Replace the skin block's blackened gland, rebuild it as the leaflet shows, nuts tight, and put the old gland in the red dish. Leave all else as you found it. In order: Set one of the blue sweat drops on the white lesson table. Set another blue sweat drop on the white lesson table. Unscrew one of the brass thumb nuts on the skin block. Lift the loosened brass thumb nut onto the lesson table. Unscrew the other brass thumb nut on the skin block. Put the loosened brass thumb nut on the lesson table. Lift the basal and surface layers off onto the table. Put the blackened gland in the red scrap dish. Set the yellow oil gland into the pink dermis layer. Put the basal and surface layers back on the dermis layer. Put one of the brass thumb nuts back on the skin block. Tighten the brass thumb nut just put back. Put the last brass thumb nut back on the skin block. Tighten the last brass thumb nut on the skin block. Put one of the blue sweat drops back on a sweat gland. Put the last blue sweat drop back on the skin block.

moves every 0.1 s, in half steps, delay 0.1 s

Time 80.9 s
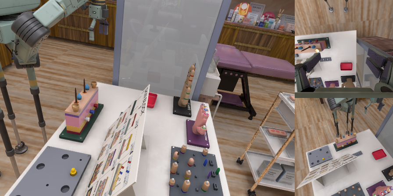C533 R451576494500600500523500597120e406559429

hold
R499500496500508500500
R498500491500518500495e494500495
R494500482500542500500e485500489
R492504469500570500489e473500480
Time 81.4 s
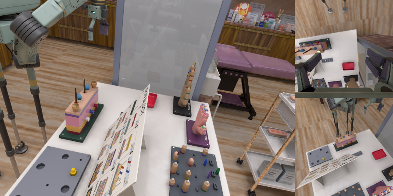C533 R451576492500600500537500593115e404558428

R489506461500590500500e463500477
R489510461500598500486e461500477
R490512463500602500500e462500478
R492512466500604500487e466500480
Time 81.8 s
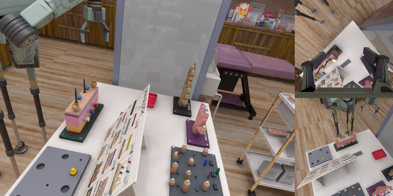C533 R448578484500600500589500546098e396558423

R492510466500606500500e465500483
R492512469500604500486e467500485
R490512470500604500500e468500487
R491510472500602500487e469500488
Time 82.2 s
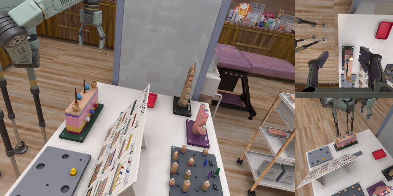C533 R446581477500600500596500471081e389558420

R493510470500604500500e469500488
R493512470500604500487e470500490
R493512470501604502500e476508488
R491512472500604500486e485518483
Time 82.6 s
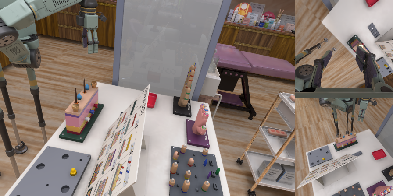C533 R445583471500600500547500412065e382559417

R491512472500604500500e493524480
R491512472500606500487e493526480
R492512469500606500500e484516485
R493512470500604500488e481514487
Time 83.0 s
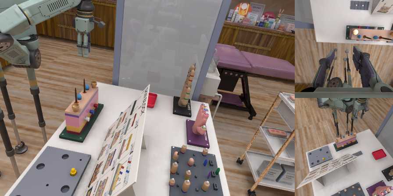C533 R443586464500600500473500404049e380564413

R492514469500606500500e478512487
R492516466500604500488e478514487
R492516466500602500500e479518485
R491518464498604501494e479520485
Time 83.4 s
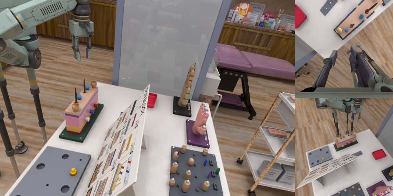C533 R441589457500600500413501451033e375567410

R489520461498596501500e477520485
R488524457500582500500e467518485
R490524463500558500500e471518487
R493520473500530500500e480516490
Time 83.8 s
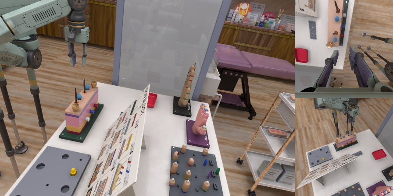C533 R439594449500600500400500509032e369571407

R497514485500512500500
hold
R499502498
hold
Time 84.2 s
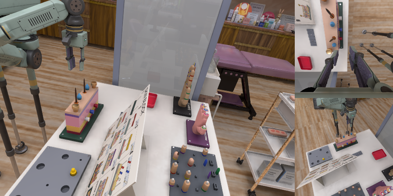C533 R438596447500600500401500515032e367573406

hold
R504504499
R510512500
R523528498
R536542496
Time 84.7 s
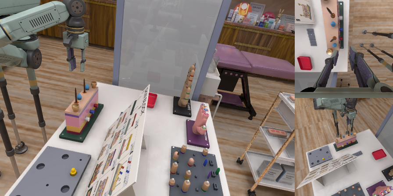C533 R441599447500600500401500514032e369574406

R544554495
R541560495
R529558496
R516550498
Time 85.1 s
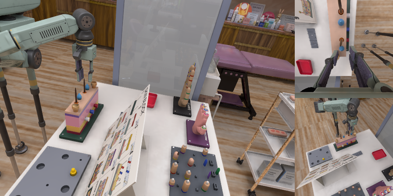C533 R448610446500600500401500514032e373577405

R506538501e504524492
R502532499
R500520500
R500510500
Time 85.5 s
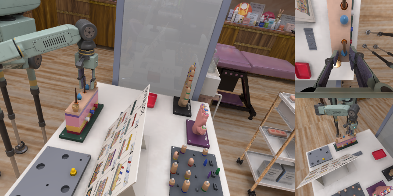C533 R450618445500600500401500514032e374582403

hold
hold
R500500500500500500481
hold
hold
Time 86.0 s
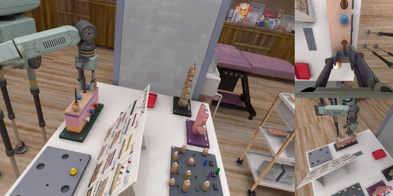C533 R450618446500600500401500514029e374582403

hold
hold
hold
hold
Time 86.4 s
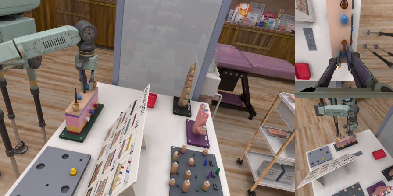C533 R450618446500600500401500514017e374582403

hold
R500492500
R500482500
R502472499
R510466497
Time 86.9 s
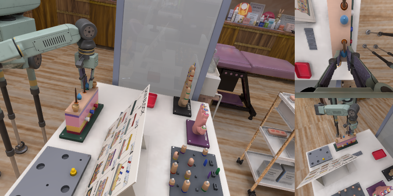C533 R450615445500600500401500514017e374580403

R532468496
R556478491
R574506485
R577534483
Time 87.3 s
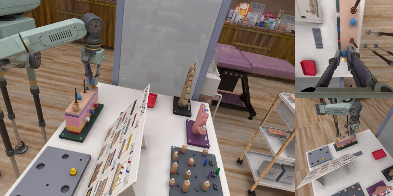C533 R458610444500600500401500514017e380578406

R568564485
R555586487e537546493
R541600488
R530602490
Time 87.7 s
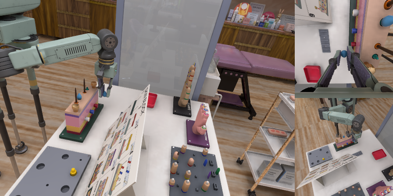C533 R473628440499600500401499514017e392586406

R522600493
R518592494
R511574495
R506552498
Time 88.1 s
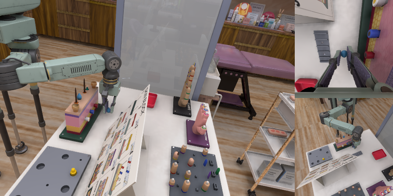C533 R476645439500600500401500514017e394593404

R500528500
R500516500
hold
hold
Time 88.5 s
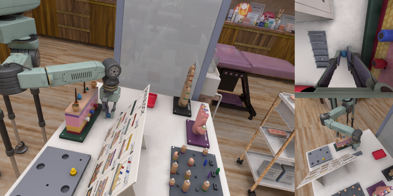C533 R477651439500600500401500514017e394597404

hold
R500500500500500500515
hold
hold
hold
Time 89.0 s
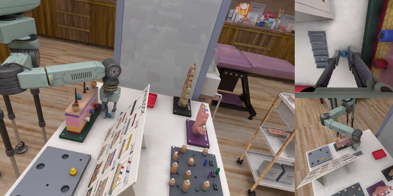C533 R477651439500600500401500514030e394597404

hold
hold
R500494500
R500484500
R497466500
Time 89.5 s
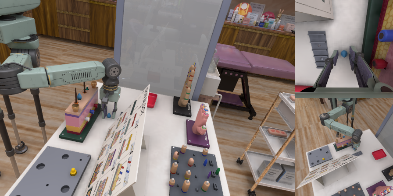C533 R477651439500600500401500514032e394596404

R495446496
R490424490e491470504
R483408483e486464505
R473400477e476456505
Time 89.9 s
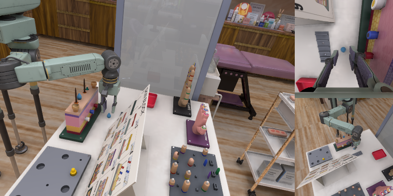C533 R475637438500600500401500514032e391589405

R465400473e471456504
R455406469
R442416465
R428438463
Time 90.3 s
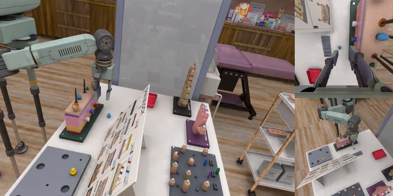C533 R467616432501600500401501514032e382581405

R417468464
R420496472
R438520483e430496497
R461534491e448492501
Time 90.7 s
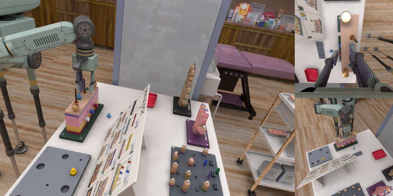C533 R450611425501600500401501514032e366580403

R483538497
R497532500
R500520500
R500508500
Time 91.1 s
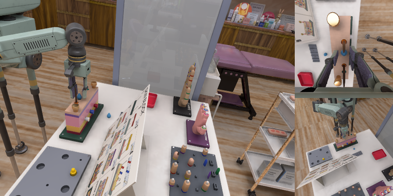C533 R447618424500600500401500514032e362581402

hold
hold
R500500500500500500481
hold
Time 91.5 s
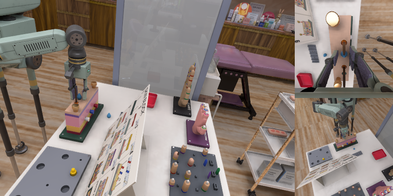C533 R447618424500600500401500514032e362581402

hold
hold
hold
hold
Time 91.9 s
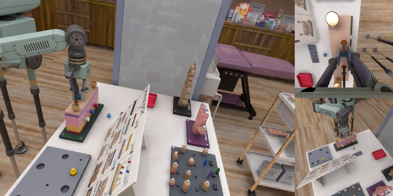C533 R447618424500600500401500514017e362581402

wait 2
R500492500
R501484502
R503474500
R509468498
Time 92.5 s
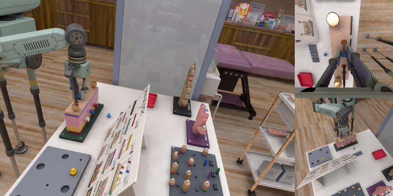C533 R447616425500600500401500514017e363579403

R529472496
R551484495
R569512496
R576538499
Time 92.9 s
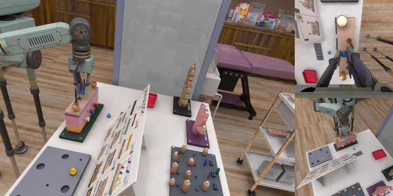C533 R455611424500600500401500514017e373577405

R567566500
R556584501
R542596504
R532600504e526552488
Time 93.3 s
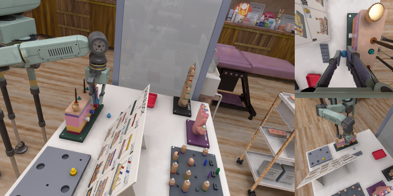C533 R468626424499600500401499514017e383584404

R522596503
R515590504
R508570501
R503548500
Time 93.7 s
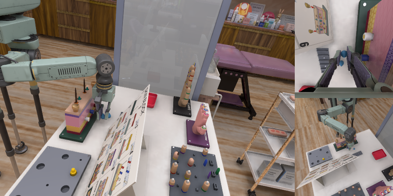C533 R473646424500600500401500514017e386593402

R501526502
R500514500
hold
hold
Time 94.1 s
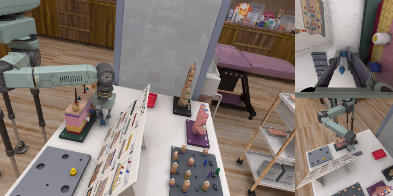C533 R473651424500600500401500514017e386595401

R500500500500500500515
hold
hold
hold
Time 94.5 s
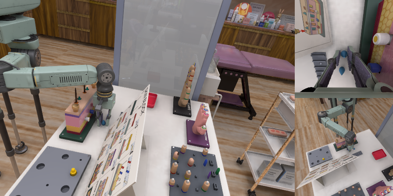C533 R473651424500600500401500514024e386595401

hold
R500492500
R500478500500504500500
R500458500500510500500
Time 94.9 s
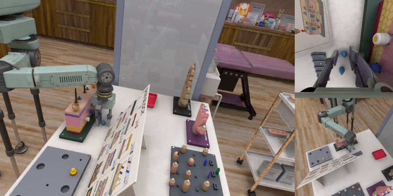C533 R473650424500600500401500515032e386594402

R500440497500516500500
R498422491500530500500
R495412486500542500504
R489404476500556500500
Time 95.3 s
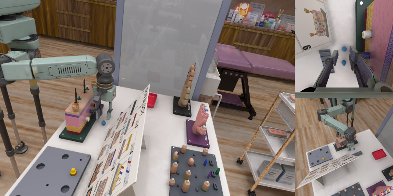C533 R473636423500600500405500531032e385585404

R482408466501564502505
R467420455501566502500e468458511
R451432447500566500500e455464506
R437450445500560500500
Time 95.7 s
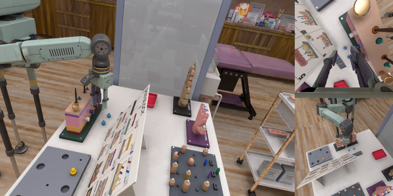C533 R467617415500600500429500571037e378575406

R428468446500552500500e435488496
R432488455500536500500e437504492
R442504465500522503500e445508493
R461516481
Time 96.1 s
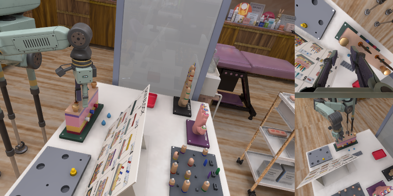C533 R453612405501600500457500590037e364574405

R482524493
R496520498500500500500
R500510500500500500479
hold
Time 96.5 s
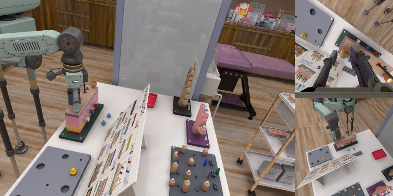C533 R449615403500600500459500591037e361576404

hold
hold
R500500500
hold
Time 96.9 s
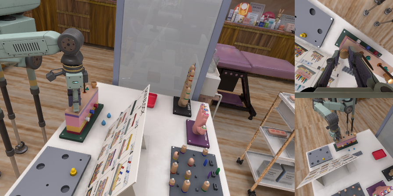C533 R449616403500600500459500591025e362576404

hold
hold
hold
hold
R500500500500468500500
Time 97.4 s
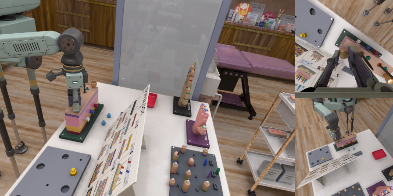C533 R449616403500600500459500591025e362576405

R500500500500432500500
R500500500500404500500
R500500500500386500500
R500500500500378500500e505518494
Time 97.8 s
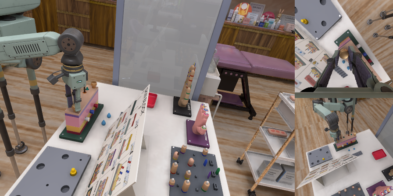C533 R449616403500600500418500558025e363581402

R500500500500378500500e502510496
R500500500500382500500e498496501
R500500500500378500500e500500500
R499500498500380500500e500502500
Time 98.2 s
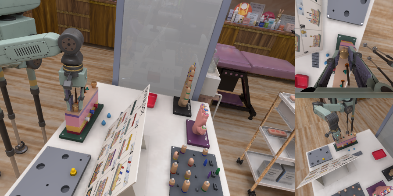C533 R449616403500600500404500472025e363582402

R499500498500380500508e500500500
R499500498500380500500
R499500498500380500500e500498500
R499500498500382500500e498496501
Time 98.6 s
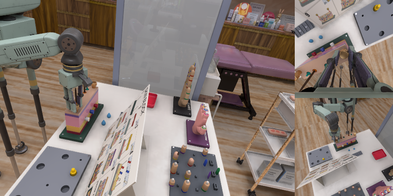C533 R449615403500600500461500408025e363582402

R499500498500378500500e498490504
R499500498500380500500
R499500498500382500500e498496501
R500500497500380500500
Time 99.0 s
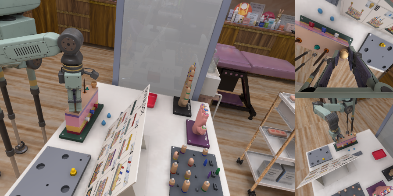C533 R449615403500600500547500412025e363582402

R500500497500382500500e500500500
R500500497500400500500e498492504
R502500499500426500510
R502500499500474500509
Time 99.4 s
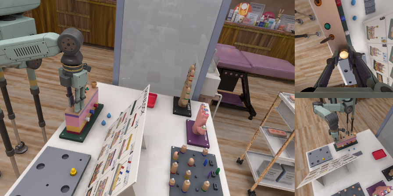C533 R449615403500600501596500471025e363582402

R502500499499522498500
R500500500497566500500
R498500501500596500500
R498500501500608500500
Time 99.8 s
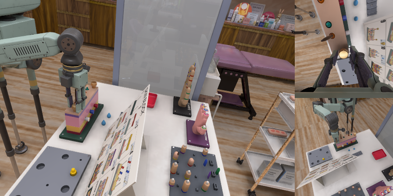C533 R449615403500600500585500448034e362579403

R500500500500610500500e496484505
R500500500500612500500e500492503
R500500500500610500500e499504498
R500500500500612500500e498500501
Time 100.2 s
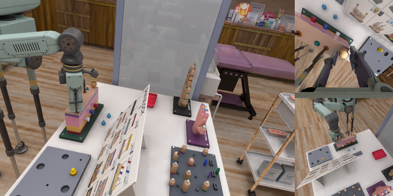C533 R449615403500600500531500405034e362576404

R501500502500610500500e500506497
R500500500500612500500e500498500
R500500500500612500500e500500500
R500500500500612500500e498498501
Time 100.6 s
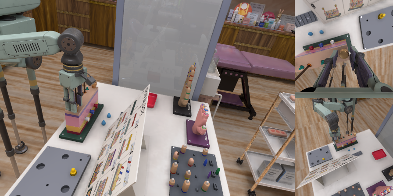C533 R449615403500600500443500418034e362576404

R500500500500612500500e502504499
R500500500500610500500e500500500
R500500500500610500500e500494503
R500500500500612500500e500500500
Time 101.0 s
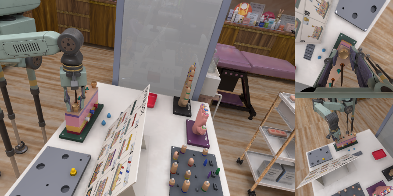C533 R449616403500600500401500487034e362576404

R500500500500608500500e500500500
R500500500500610500500e500504497
R500498500500610500500e500500500
R500500500500612500500e498492504
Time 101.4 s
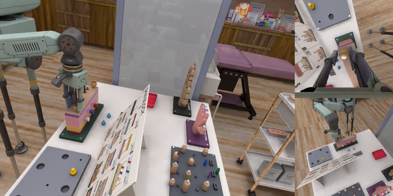C533 R449615403500600500423500564034e362576404

R500500500500602500488e500494503
R500500500500568500500
hold
hold
